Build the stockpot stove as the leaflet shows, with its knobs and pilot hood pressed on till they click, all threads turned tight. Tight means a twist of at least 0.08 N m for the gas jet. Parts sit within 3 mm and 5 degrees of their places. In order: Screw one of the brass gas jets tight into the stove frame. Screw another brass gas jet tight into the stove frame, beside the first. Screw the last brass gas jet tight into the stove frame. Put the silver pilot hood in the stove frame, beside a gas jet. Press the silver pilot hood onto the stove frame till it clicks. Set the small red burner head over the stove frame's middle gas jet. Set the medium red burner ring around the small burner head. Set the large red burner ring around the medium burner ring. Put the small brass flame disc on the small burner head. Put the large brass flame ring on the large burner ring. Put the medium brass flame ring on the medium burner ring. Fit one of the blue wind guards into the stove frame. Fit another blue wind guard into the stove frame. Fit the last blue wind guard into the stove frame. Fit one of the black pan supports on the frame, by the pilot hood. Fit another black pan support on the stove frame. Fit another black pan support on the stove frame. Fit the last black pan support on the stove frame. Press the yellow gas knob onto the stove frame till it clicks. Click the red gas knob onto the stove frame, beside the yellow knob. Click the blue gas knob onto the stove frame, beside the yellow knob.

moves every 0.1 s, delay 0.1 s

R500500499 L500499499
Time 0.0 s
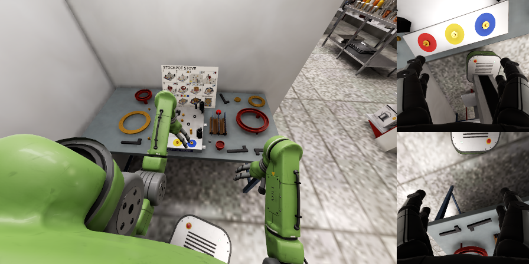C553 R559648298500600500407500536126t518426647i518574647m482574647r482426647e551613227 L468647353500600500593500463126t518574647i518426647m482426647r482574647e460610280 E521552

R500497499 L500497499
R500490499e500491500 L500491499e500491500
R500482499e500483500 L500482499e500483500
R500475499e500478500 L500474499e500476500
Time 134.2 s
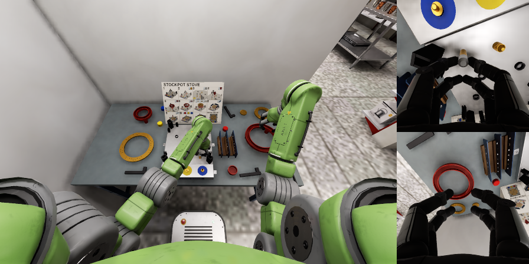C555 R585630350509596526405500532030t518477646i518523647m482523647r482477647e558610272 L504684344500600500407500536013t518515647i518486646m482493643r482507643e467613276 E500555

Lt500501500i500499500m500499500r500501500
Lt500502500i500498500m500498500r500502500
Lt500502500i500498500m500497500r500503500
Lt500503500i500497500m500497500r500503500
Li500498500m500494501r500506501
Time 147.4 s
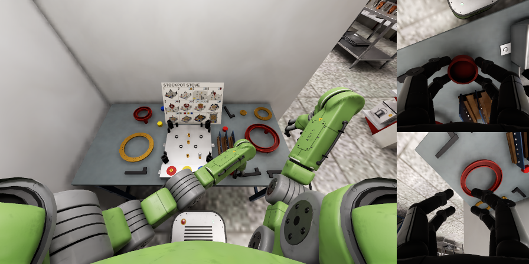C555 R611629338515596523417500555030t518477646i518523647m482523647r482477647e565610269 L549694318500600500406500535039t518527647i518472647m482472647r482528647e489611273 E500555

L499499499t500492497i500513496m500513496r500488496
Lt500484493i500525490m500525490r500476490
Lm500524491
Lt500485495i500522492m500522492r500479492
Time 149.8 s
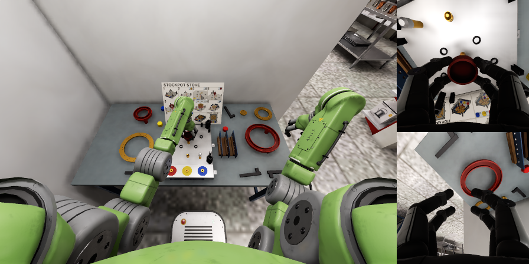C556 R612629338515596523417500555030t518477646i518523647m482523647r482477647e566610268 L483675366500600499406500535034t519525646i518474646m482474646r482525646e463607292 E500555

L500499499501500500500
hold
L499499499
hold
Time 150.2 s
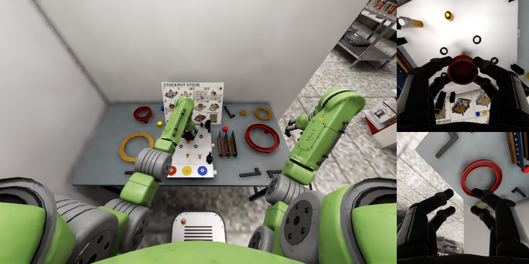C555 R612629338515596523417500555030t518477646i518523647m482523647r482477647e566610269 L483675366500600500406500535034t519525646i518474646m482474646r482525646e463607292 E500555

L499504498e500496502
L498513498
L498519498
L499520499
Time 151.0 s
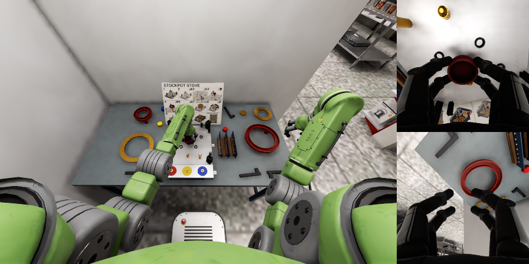C556 R612630338515596523417500555030t518477646i518523647m482523647r482477647e566610268 L483687366500600500406500535034t519525646i518474646m482474646r482525646e463610292 E500555

hold
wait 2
L499499499t500489497i500516495m500516495r500484495
Lt500499500i500501500m500501500r500499500
Lt500501500i500499500m500499500r500501500
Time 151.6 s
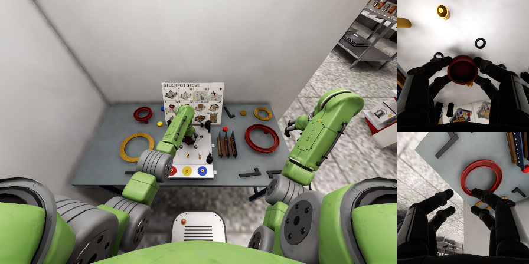C556 R612630338515596523417500555030t518477646i518523647m482523647r482477647e566610269 L483687366500600500406500535035t519525646i518474646m482474646r482526646e463611292 E500555

Lt500501500i500499500m500499500r500501500
Lt500502500i500499500m500499500r500501500
Lt500502500i500498500m500498500r500502500
Lt499509500i500491500m500491500r500509500
Lt499509500i500491500m500490500r500511500
Lm500493500r500507500
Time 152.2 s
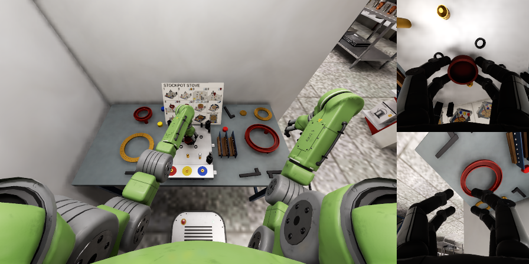C555 R612630338515596523417500555030t518477646i518523647m482523647r482477647e566610269 L483687366500600500406500535045t519530646i518469647m482469646r482530646e463611292 E500555

Li500497500m500498500
L498493500
L496482500
L484472503500501500500
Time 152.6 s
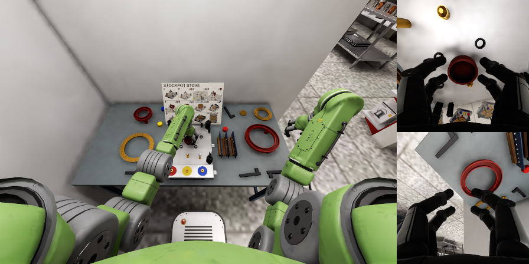C555 R612630338515596523417500555030t518477646i518523647m482523647r482477647e566610269 L483687366500600500406500535058t518537646i518463647m482463646r482537646e463611292 E500555

L464468507500503500500
L445471512500504500500
L434479515500505500500
L430489517499505500500
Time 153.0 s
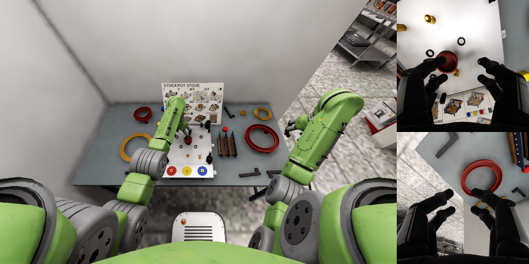C555 R611630338515596523417500555030t518477646i518523647m482523647r482477647e565610269 L473676369500600501407500537058t518537646i518463647m482463646r482537646e457607293 E500555

L429497517499506500500
L430504516500506500500
L432511515501505501500
L441515513501504501500
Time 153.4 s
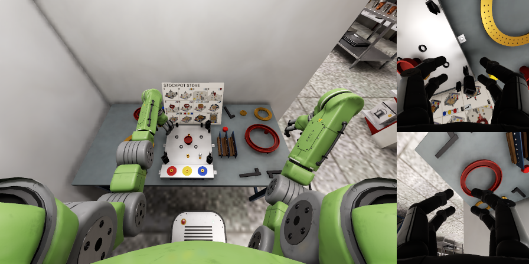C556 R612630338515596523417500555030t518477646i518523647m482523647r482477647e566610269 L441673377501600499411501545058t518537646i518463647m482463646r482537646e446604300 E500555

L454515510501503501500
L471512506501502501500
L487506502
hold
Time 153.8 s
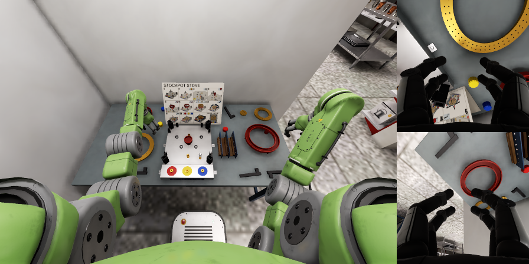C556 R612630338515596523417500555030t518477646i518523647m482523647r482477647e566610268 L422679381501600499413501549058t518537646i518463647m482463646r482537646e437603307 E500555

hold
hold
hold
hold
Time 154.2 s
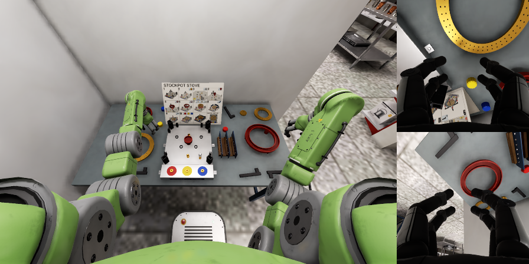C556 R612630338515596523417500555030t518477646i518523647m482523647r482477647e566610269 L421679381500600500413500550058t518537646i518463647m482463646r482537646e437603307 E500555

L501500499
hold
hold
hold
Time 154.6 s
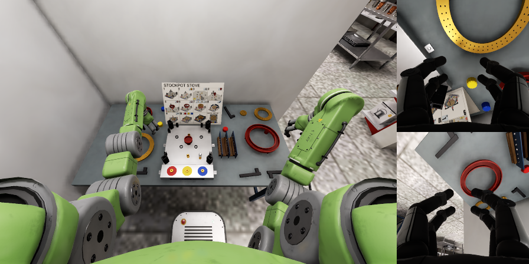C556 R612630338515596523417500555030t518477646i518523647m482523647r482477647e566610268 L421679381500600500413500550058t518537646i518463647m482463646r482537646e437603307 E500555

B502501500
B509506500
B519512499
B530518499
B538523499
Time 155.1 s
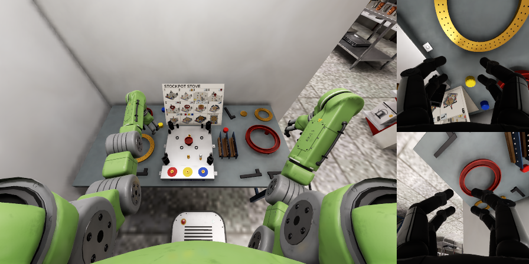C555 R611630339515596523417499555030t518477646i518523647m482523647r482477647e564611271 L421678383499600501413499550058t518537646i518463647m482463646r482537646e435603309 E500555

B545527499
B550530498
B552531498
B550531499
